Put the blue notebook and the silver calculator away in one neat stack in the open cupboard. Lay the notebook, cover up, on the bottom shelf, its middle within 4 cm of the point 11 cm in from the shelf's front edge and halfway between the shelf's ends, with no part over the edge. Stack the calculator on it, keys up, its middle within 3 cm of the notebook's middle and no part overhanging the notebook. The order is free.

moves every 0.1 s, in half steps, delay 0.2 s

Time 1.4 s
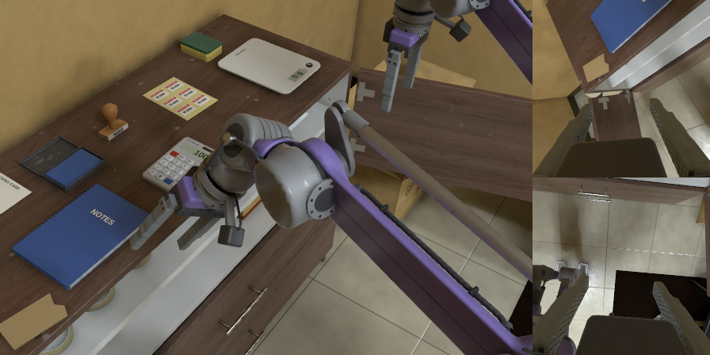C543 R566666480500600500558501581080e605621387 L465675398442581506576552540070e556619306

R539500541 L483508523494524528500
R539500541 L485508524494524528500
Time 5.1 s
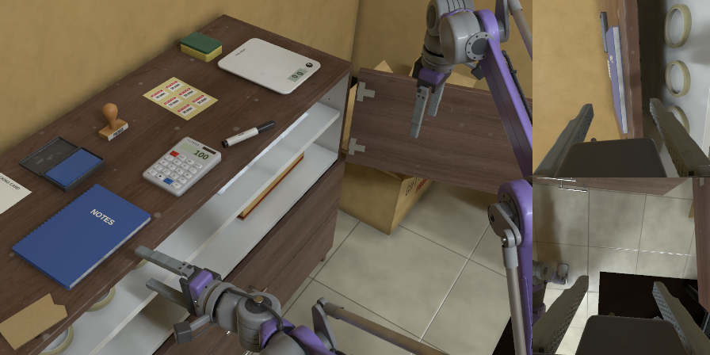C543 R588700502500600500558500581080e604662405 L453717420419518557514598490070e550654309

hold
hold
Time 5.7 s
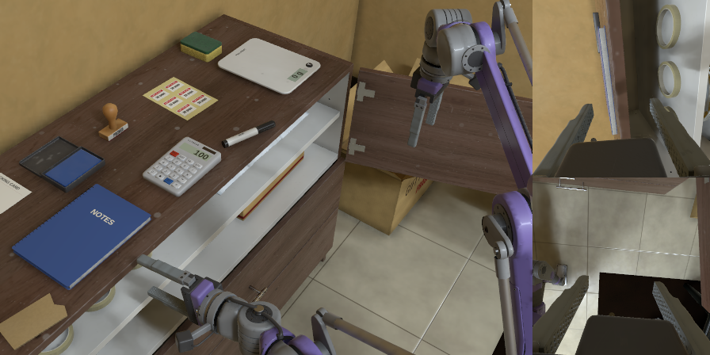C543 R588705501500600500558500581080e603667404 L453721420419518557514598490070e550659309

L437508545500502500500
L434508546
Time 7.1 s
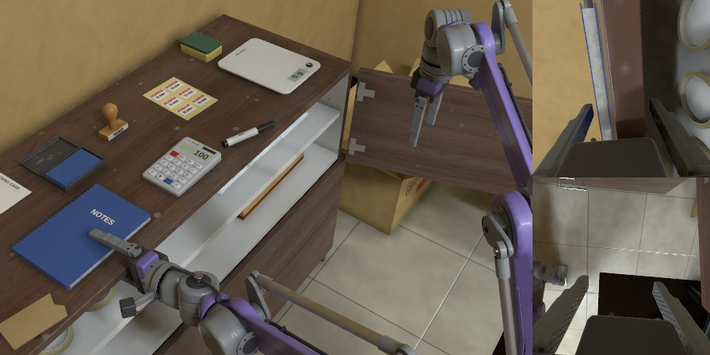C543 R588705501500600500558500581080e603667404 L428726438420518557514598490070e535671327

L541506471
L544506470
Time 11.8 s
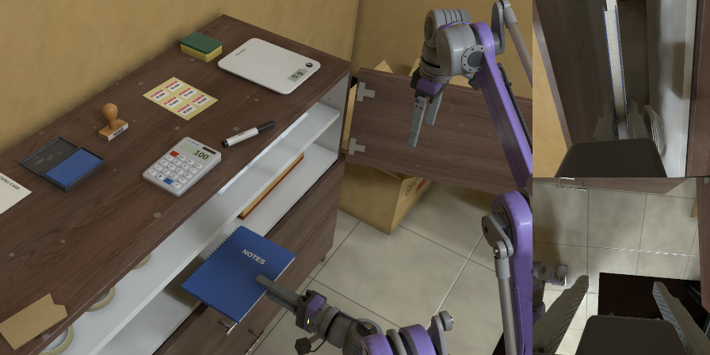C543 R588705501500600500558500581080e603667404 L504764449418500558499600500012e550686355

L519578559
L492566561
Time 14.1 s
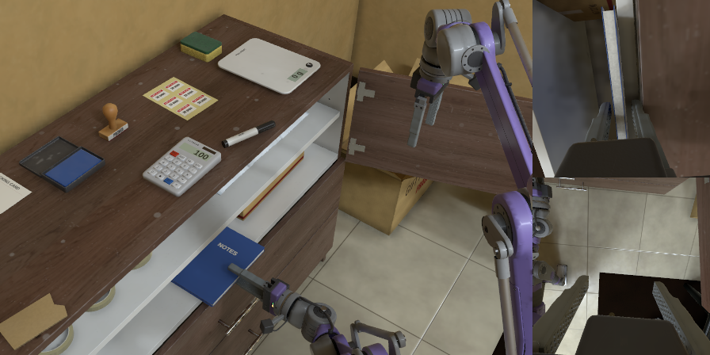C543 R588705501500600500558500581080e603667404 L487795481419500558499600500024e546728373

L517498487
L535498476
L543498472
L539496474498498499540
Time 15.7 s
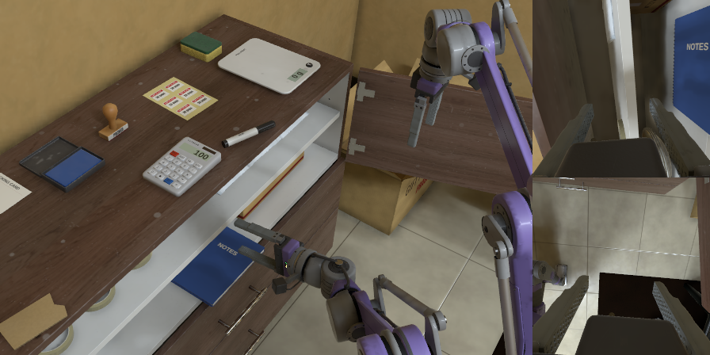C543 R588705501500600500558500581080e603667404 L492752473419515557512599491070e548686354

L483406500
L472414507498500499500
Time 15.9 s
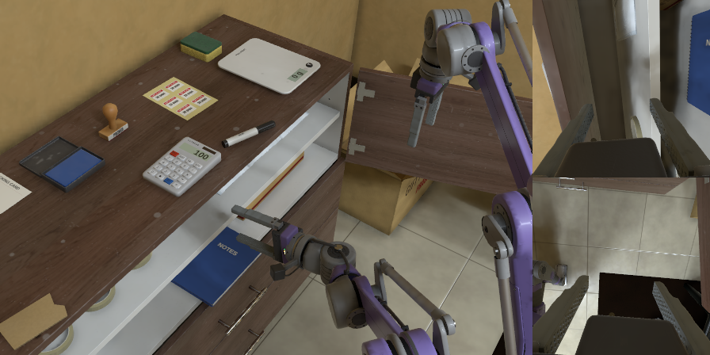C543 R588705501500600500558500581080e603667404 L491742473420516557513599490070e549680349

L454444526
L439476539
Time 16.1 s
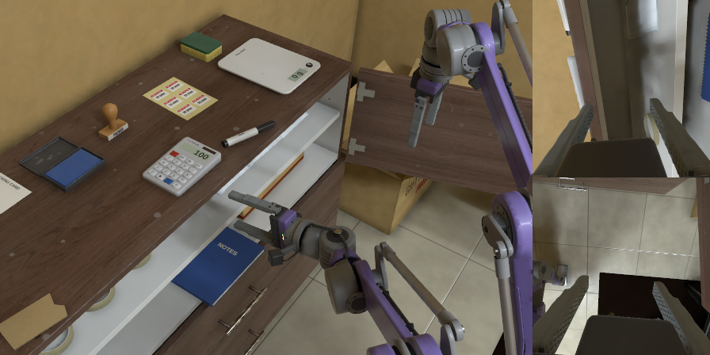C543 R588705501500600500558500581080e603667404 L490731473420517557513599490070e549676344

L430494548
L431498546
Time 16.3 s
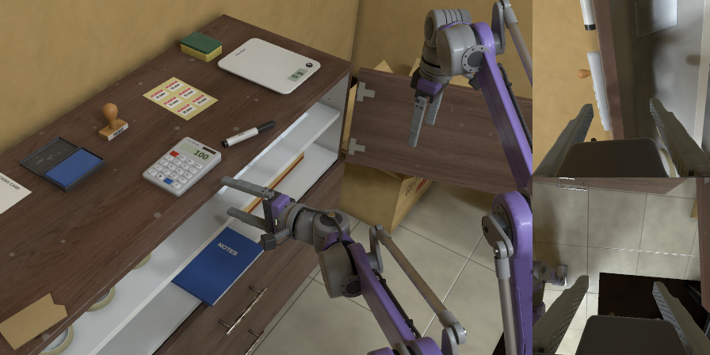C543 R588705501500600500558500581080e603667404 L485724475420518557514598489070e548676344

L439500542
L448500536
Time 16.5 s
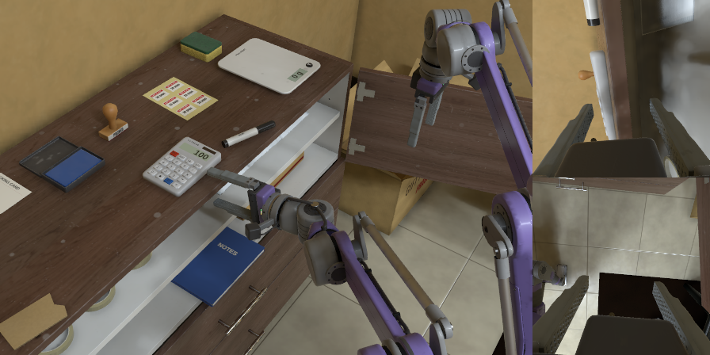C543 R588705501500600500558500581080e603667404 L477723480420518557514598489070e546680348

L469500522
hold
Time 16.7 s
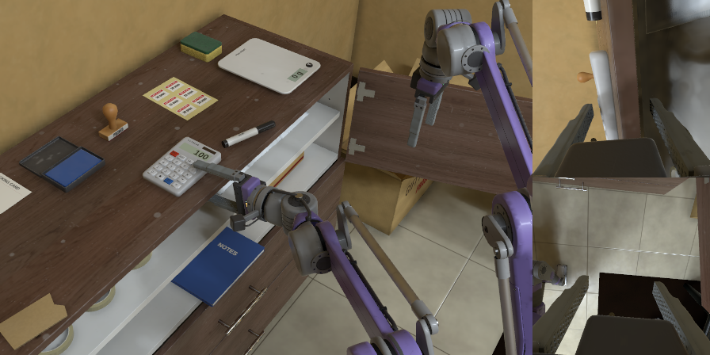C543 R588705501500600500558500581080e603667404 L471723485420518557514598489070e544685352

hold
hold
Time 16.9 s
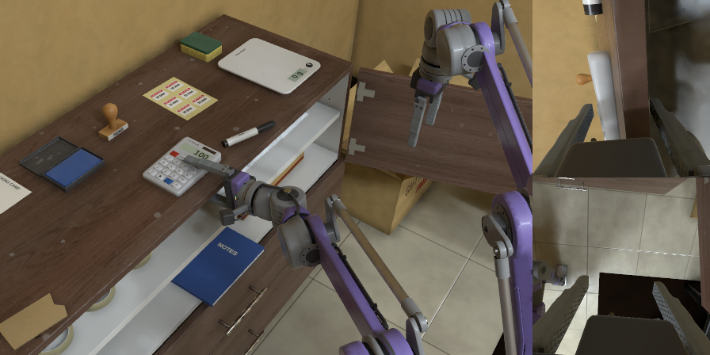C543 R588705501500600500558500581080e603667404 L467723488420518557514598489070e543688354

L500514500
L502524497
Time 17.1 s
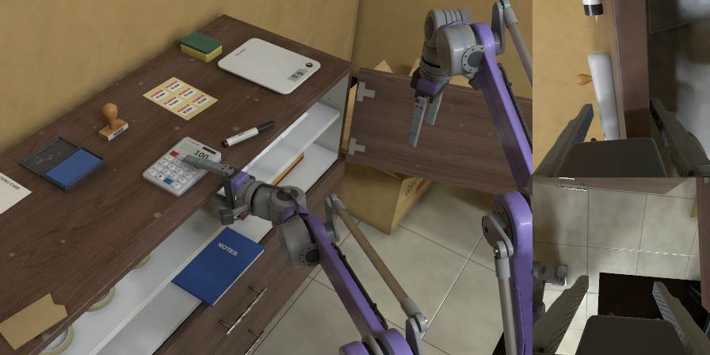C543 R588705501500600500558500581080e603667404 L467723488420517557514598489070e543688354

L518518486
L536508474501500498500
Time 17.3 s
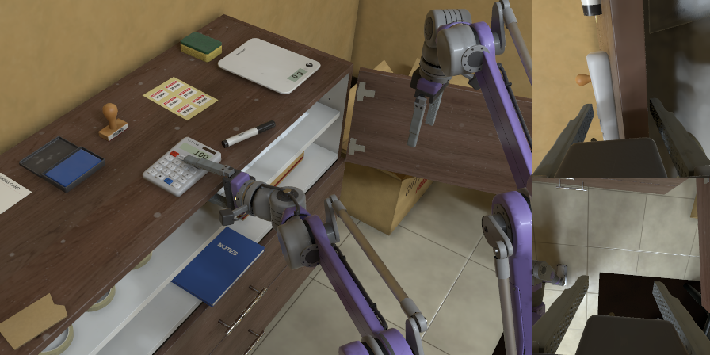C543 R588705501500600500558500581080e603667404 L467724488420517557514598489070e543689354

L548508468
L550506465
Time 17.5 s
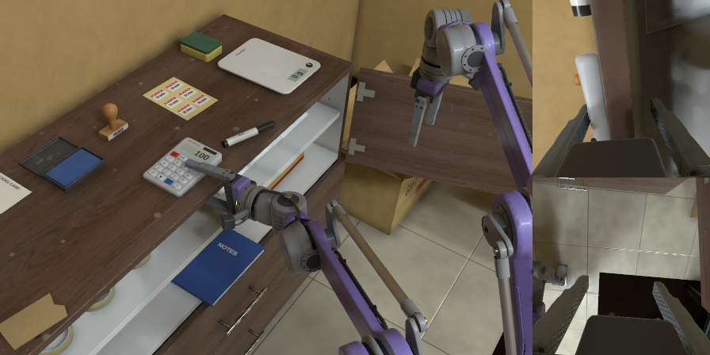C543 R588705501500600500558500581080e603667404 L468726487420517557513599489071e543688354

L550506465
L545504469500500500500
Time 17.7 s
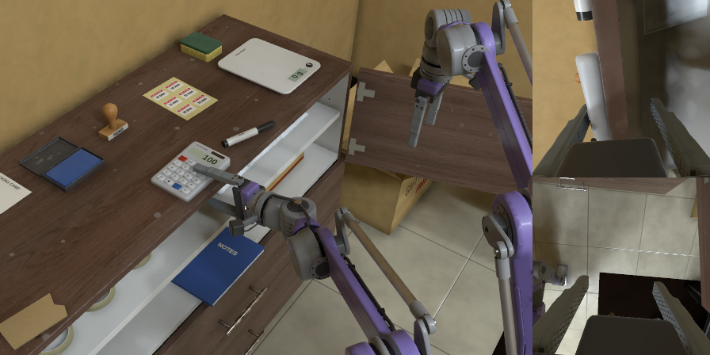C543 R588705501500600500558500581080e603667404 L473726483420516558513599490071e544684351

L531492481504500505500
L517478490508500513460
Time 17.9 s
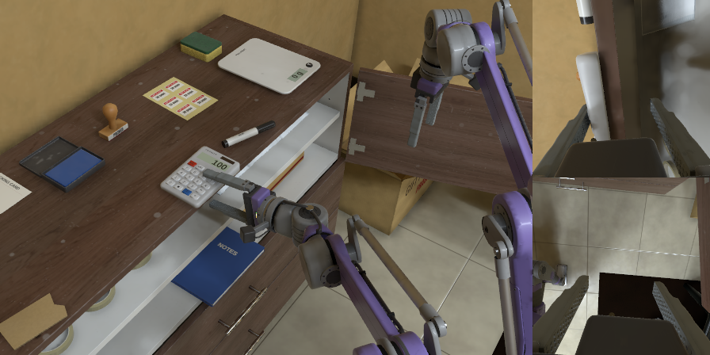C543 R588705501500600500558500581080e603667404 L478726479420516558513599490071e546680348

L509468494511500518460
L506466495511500518460
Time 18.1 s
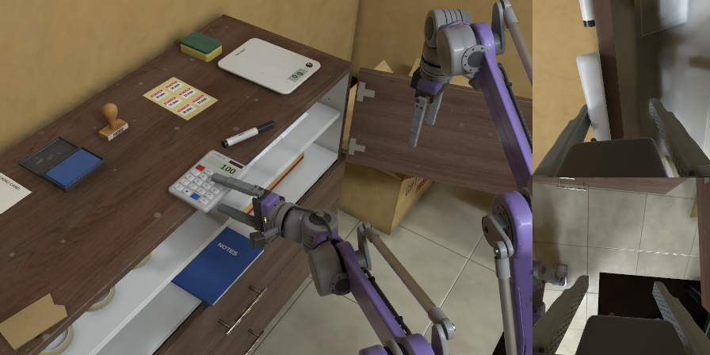C543 R588705501500600500558500581080e603667404 L482725477420514558511599492070e547678346

L504478498507500510460
L503492500503500502460
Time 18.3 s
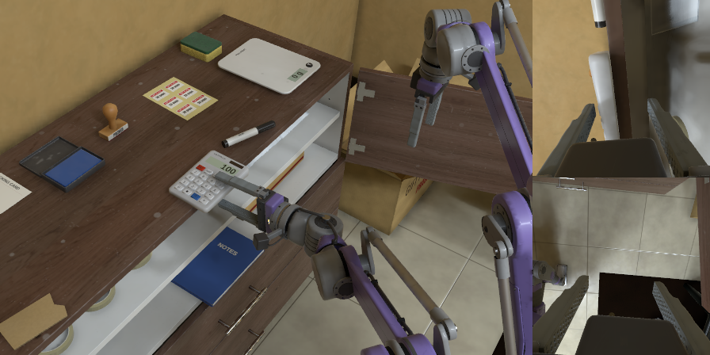C543 R588705501500600500558500581080e603667404 L483722476419506558504600496057e547678346

L500498500502500501470
hold
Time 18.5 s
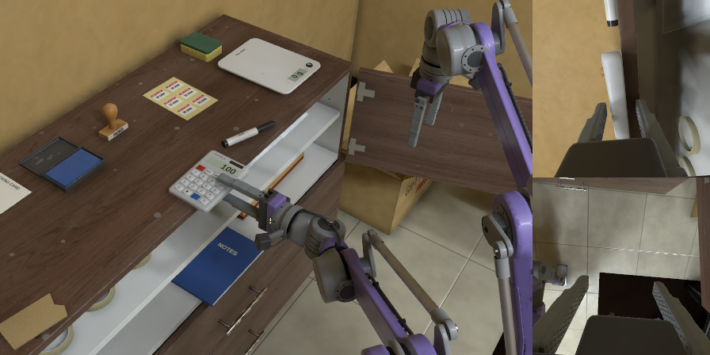C543 R588705501500600500558500581080e603667404 L483719476419501558500600499030e547678346

hold
L500500500
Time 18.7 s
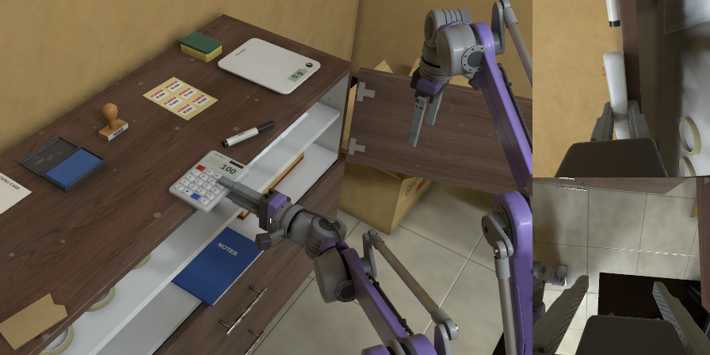C543 R588705501500600500558500581080e603667404 L484719476419500558500600500016e547678346

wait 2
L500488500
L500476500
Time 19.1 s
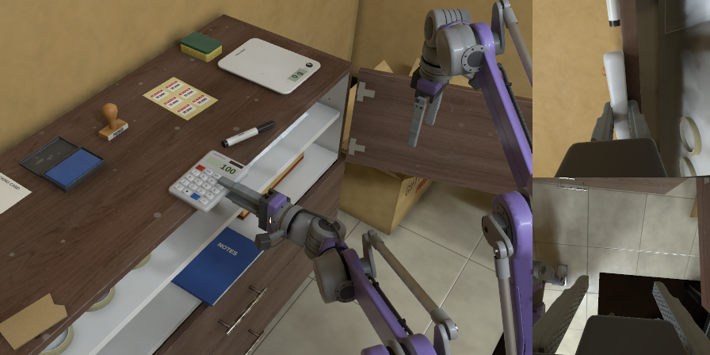C543 R588705501500600500558500581080e603667404 L483719476419500558500600500016e547678346

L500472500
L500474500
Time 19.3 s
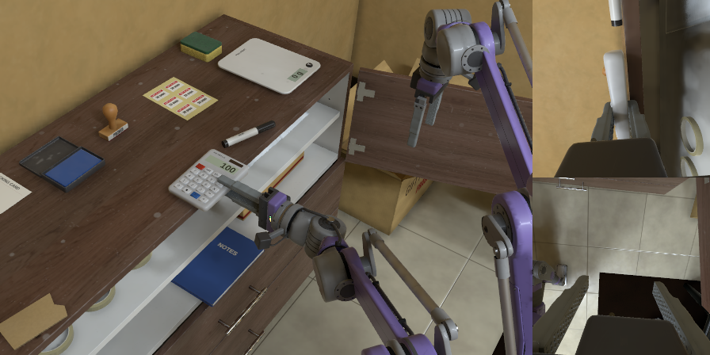C543 R588705501500600500558500581080e603667404 L483717476419500558500600500016e547677345

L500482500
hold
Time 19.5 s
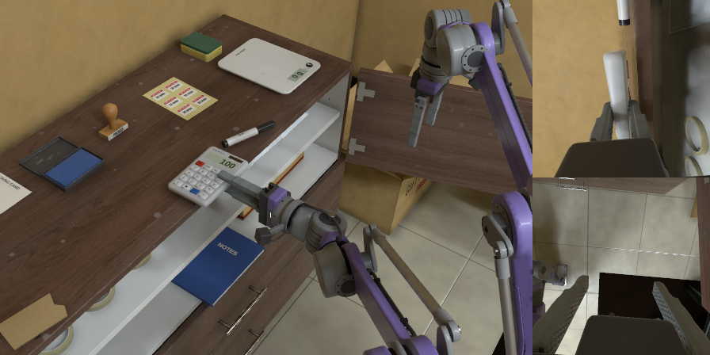C543 R588705501500600500558500581080e603667404 L483714476419500558500600500019e548677344

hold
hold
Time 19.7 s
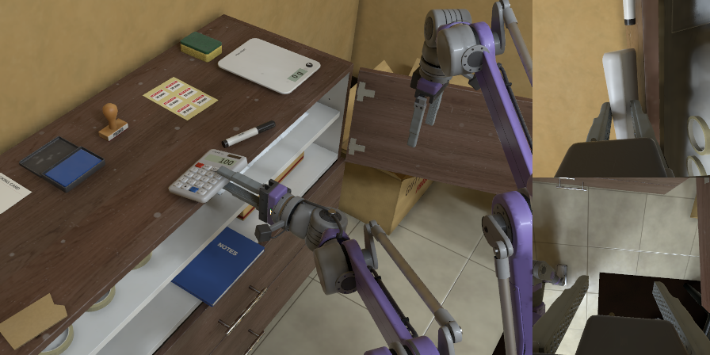C543 R588705501500600500558500581080e603667404 L483713476419500558500600500023e548676344

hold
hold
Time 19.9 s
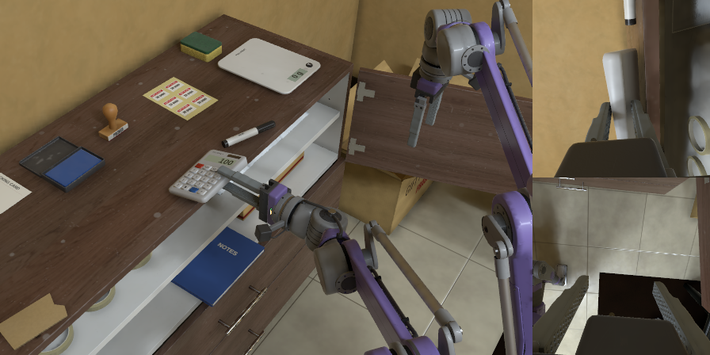C543 R588705501500600500558500581080e603667404 L483713476419500558500600500024e548676344

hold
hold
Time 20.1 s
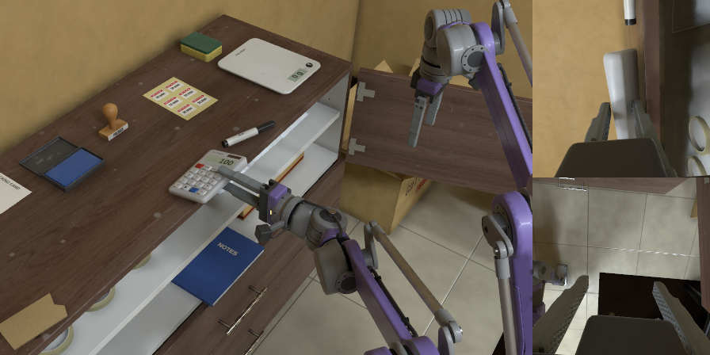C543 R588705501500600500558500581080e603667404 L483713476419500558500600500026e548676344

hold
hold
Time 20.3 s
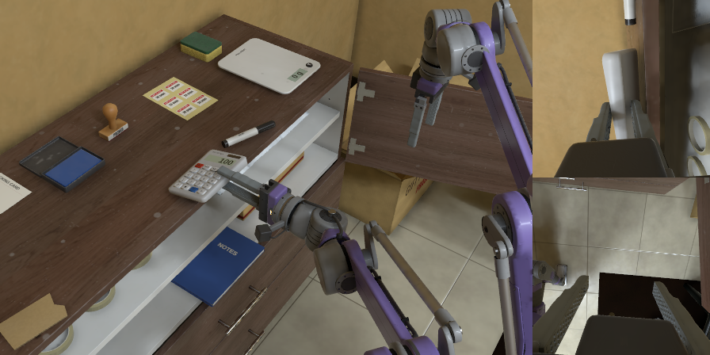C543 R588705501500600500558500581080e603667404 L483713476419500558500600500017e548676344

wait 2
L523500485
L549500471
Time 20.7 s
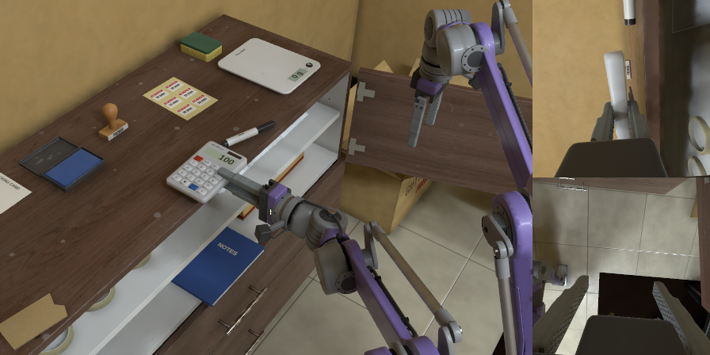C543 R588705501500600500558500581080e603667404 L483713476419500558500600500016e548676344

L570500459
L578508455
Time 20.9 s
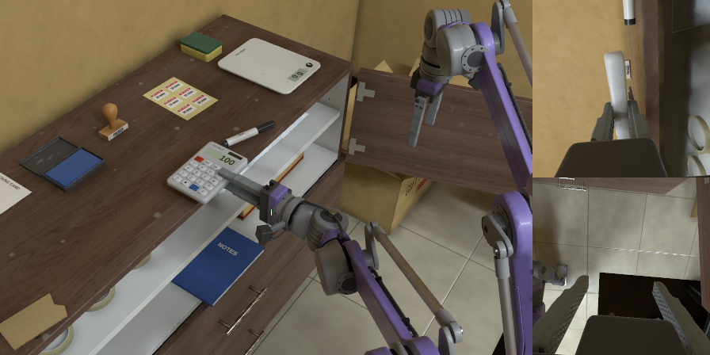C543 R588705501500600500558500581080e603667404 L485713475419500558500600500016e548675343

L570534462500498500500
L555562476
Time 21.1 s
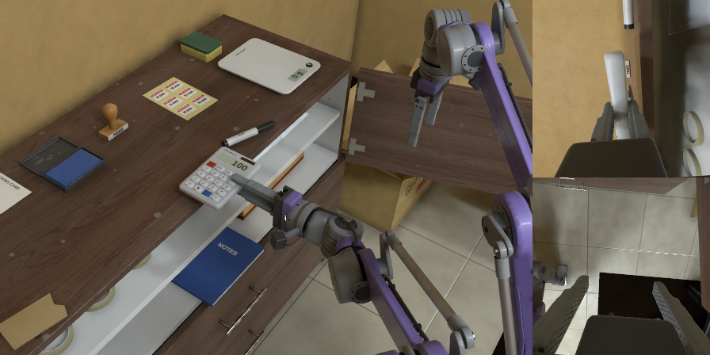C543 R588705501500600500558500581080e603667404 L492713470419500558500600500016e550672339

L532584494
L514596505500498500500
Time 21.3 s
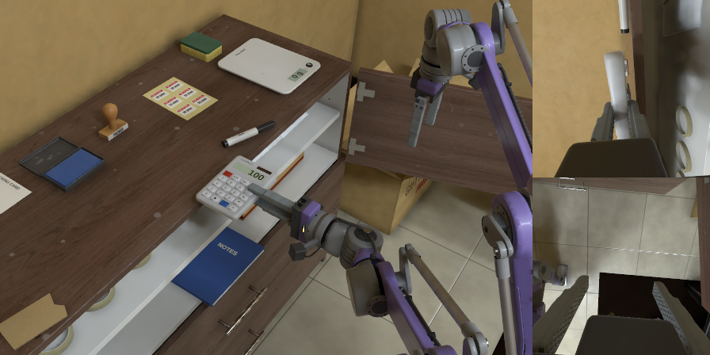C543 R588705501500600500558500581080e603667404 L500716466419500558500600500016e552670338

L504600508
L503600510498498499500
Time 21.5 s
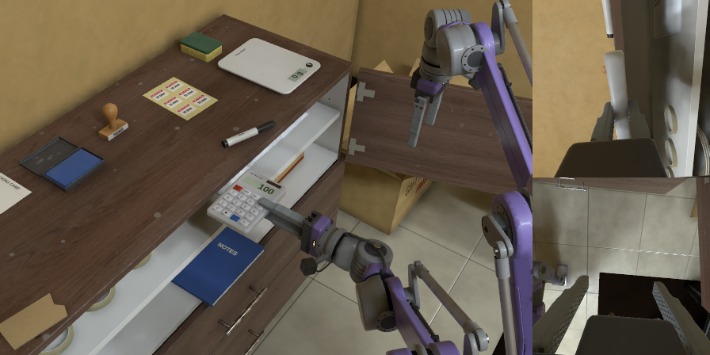C543 R588705501500600500558500581080e603667404 L504725465418499558499600500016e553673341

L500600510
L497600510
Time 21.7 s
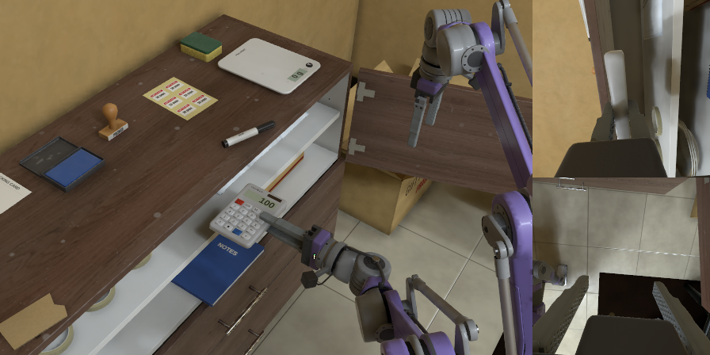C543 R588705501500600500558500581080e603667404 L505736466418499557499600500016e553678348

L496598509
L494598511
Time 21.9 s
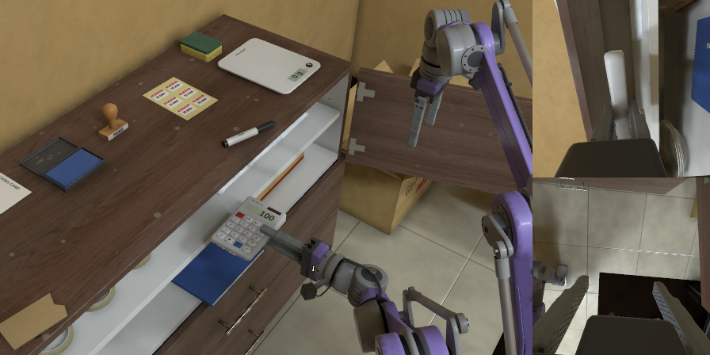C543 R588705501500600500558500581080e603667404 L505747467418500557500600500016e553684354

L493598510
L490598510
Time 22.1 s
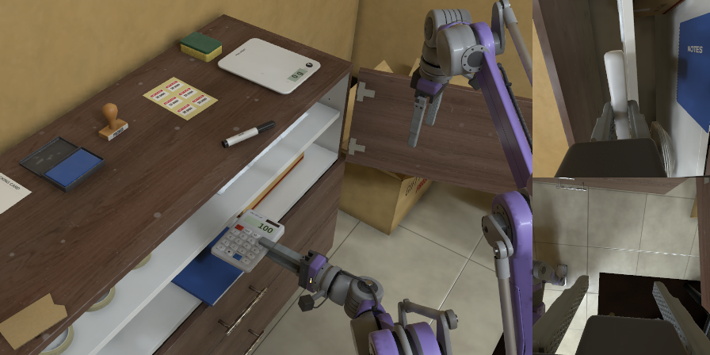C543 R588705501500600500558500581080e603667404 L505758468418500557500600500016e552691360

L484596515
L475590521
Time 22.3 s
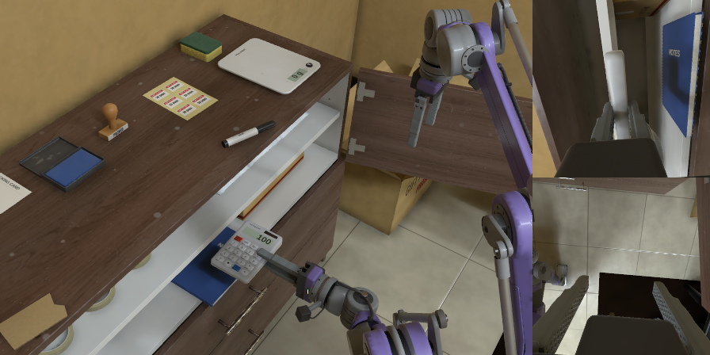C543 R588705501500600500558500581080e603667404 L504768469418500557500600500016e552699365

L468572523
L464550526
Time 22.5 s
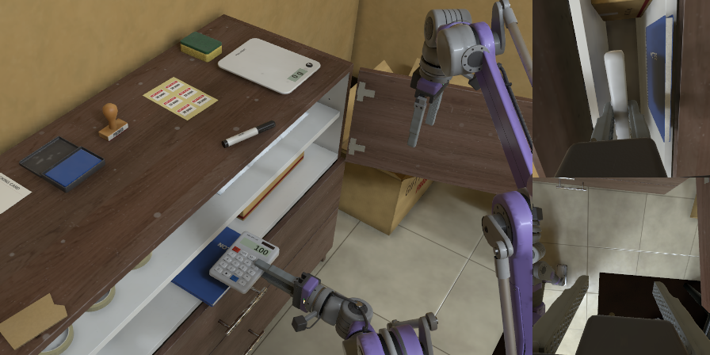C543 R588705501500600500558500581080e603667404 L502779470418500557500600500016e552708369

L463526527
L460508528
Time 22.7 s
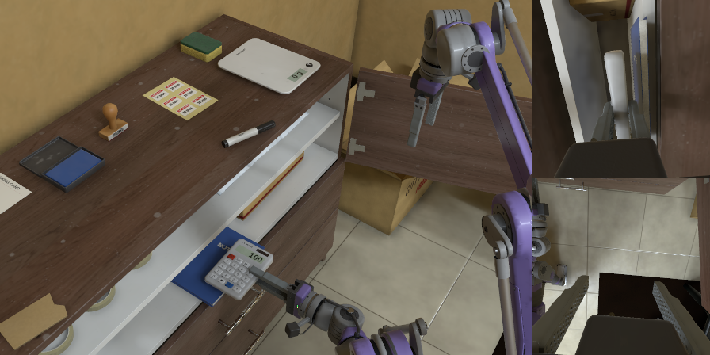C543 R588705501500600500558500581080e603667404 L499787473417500556500600500016e550716372

L460500528
L461498526
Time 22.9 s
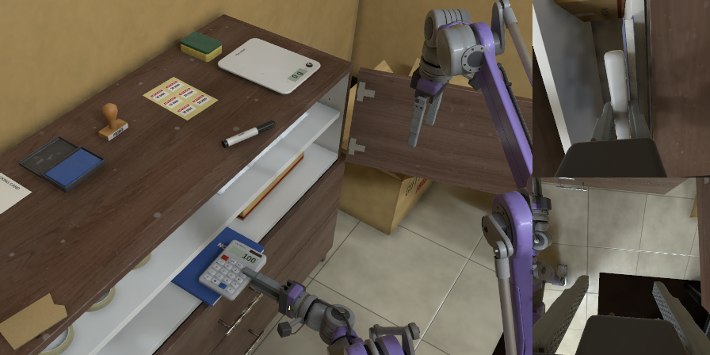C543 R588705501500600500558500581080e603667404 L495791476417500557500600499016e549720372

L475502517
L491504506
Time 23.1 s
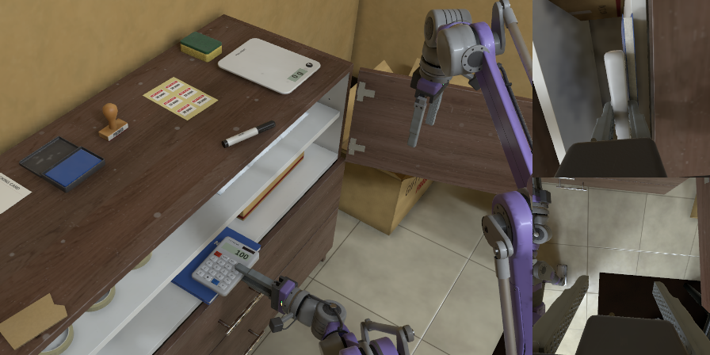C543 R588705501500600500558500581080e603667404 L491791479418500557500600499016e548722372

L502502501
hold
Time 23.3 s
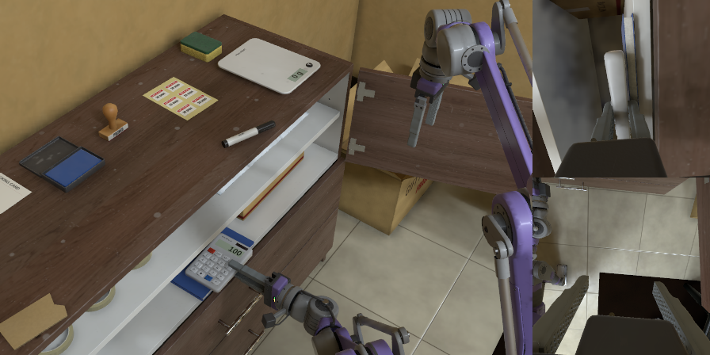C543 R588705501500600500558500581080e603667404 L487791481417500556500600499016e546724373

hold
L500502500499500502511
hold
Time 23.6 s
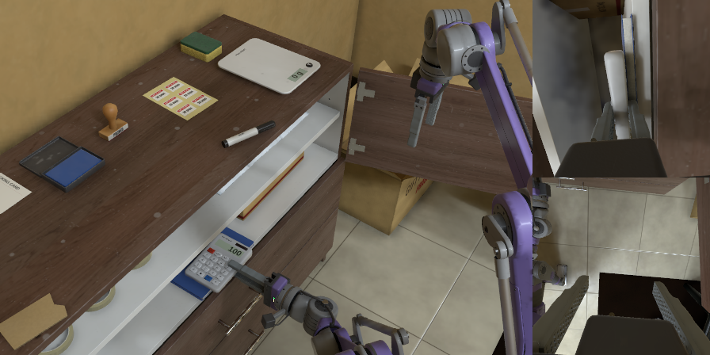C543 R588705501500600500558500581080e603667404 L487791481418500557500600500016e547725373

hold
hold
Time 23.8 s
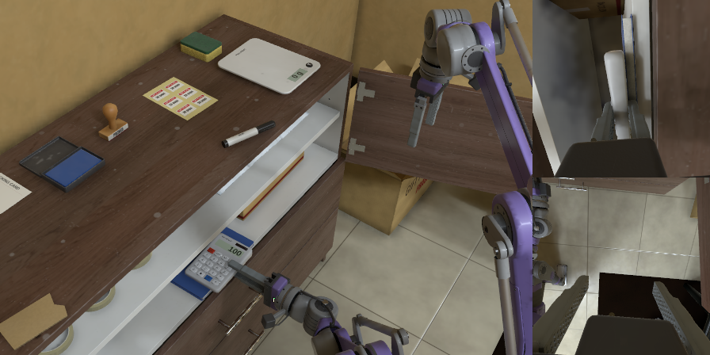C543 R588705501500600500558500581080e603667404 L487791481418500557500600500016e547725373

hold
hold
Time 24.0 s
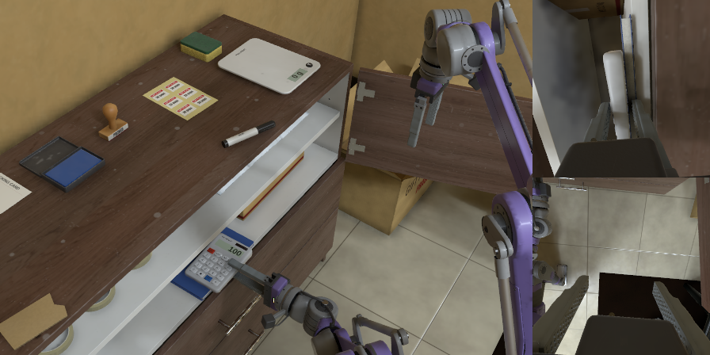C543 R588705501500600500558500581080e603667404 L487791481418500557500600500027e547725373

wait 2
L513498492
L526498482
L533498479
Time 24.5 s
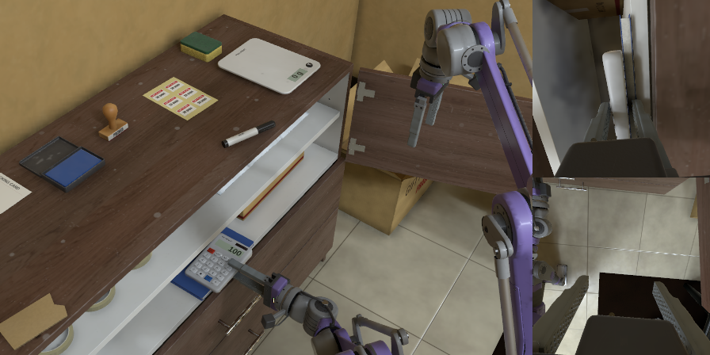C543 R588705501500600500558500581080e603667404 L487791481418500557499600500027e546725373

L527498480500500497500
L512492487493500490500
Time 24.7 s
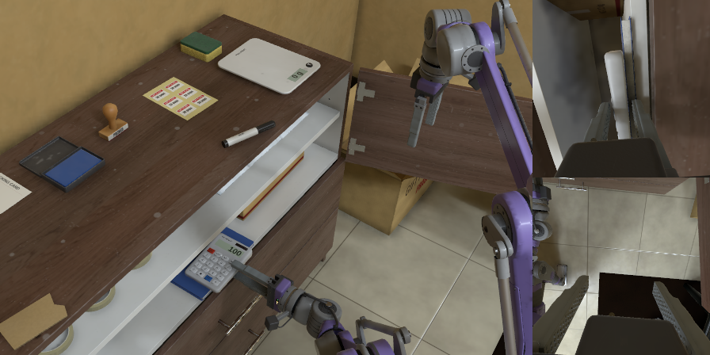C543 R588705501500600500558500581080e603667404 L490791479418500557499600500027e547723373

L498484493489502482500
L491480496485502477500
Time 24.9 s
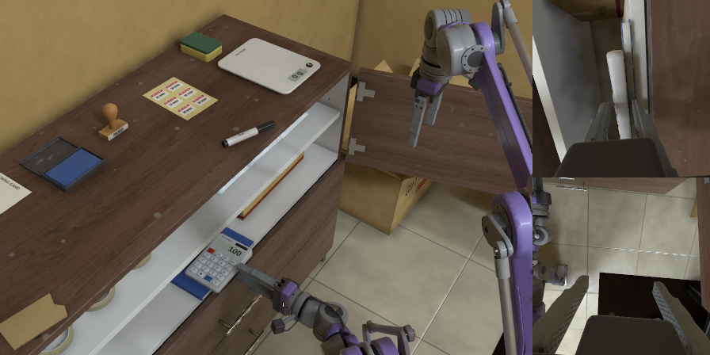C543 R588705501500600500558500581080e603667404 L493791477418500557500600499027e548721372

L488480496485502477500
L480486507
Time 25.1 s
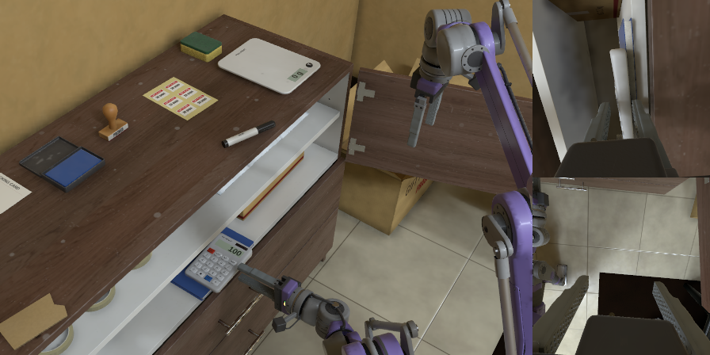C543 R588705501500600500558500581080e603667404 L493789476418508557506600495027e548715371

L471494519
L465500524498500499500
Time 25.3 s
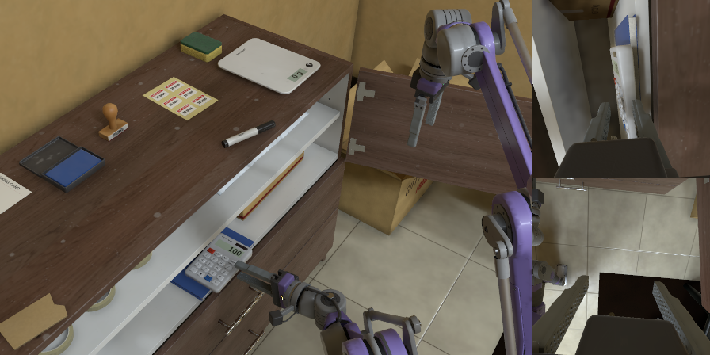C543 R588705501500600500558500581080e603667404 L492787476420519557515598489027e547708368

L462500524
L464500526
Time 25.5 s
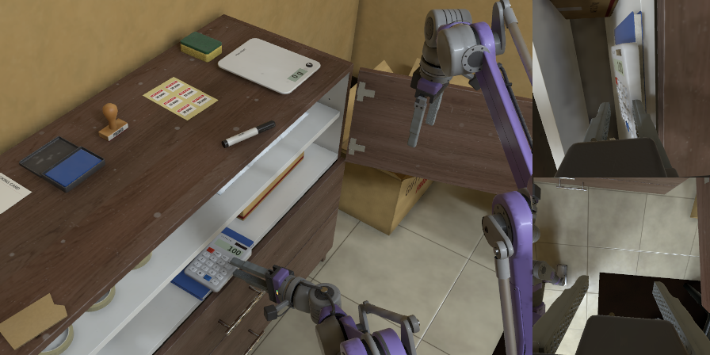C543 R588705501500600500558500581080e603667404 L489786478420520557517598488027e546708368

L472500521
L495502504
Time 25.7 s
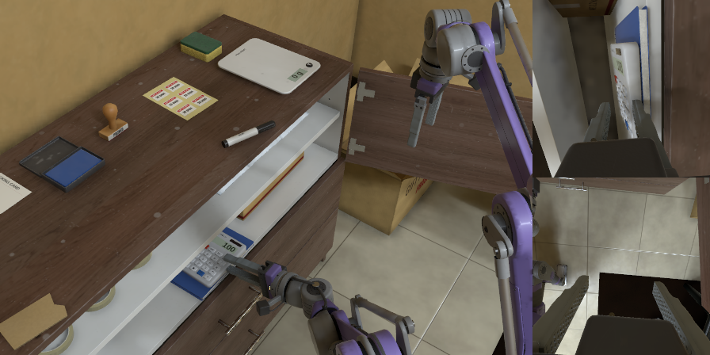C543 R588705501500600500558500581080e603667404 L485786481420521556517598487027e545710368

L522500487
L537500480
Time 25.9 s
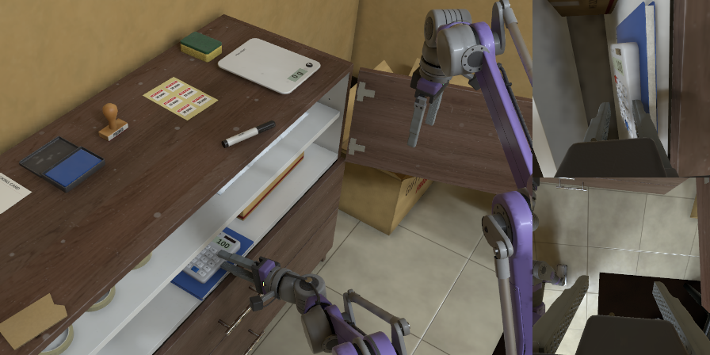C543 R588705501500600500558500581080e603667404 L482787483420521557517598487027e544713368

L534502480
L521512488
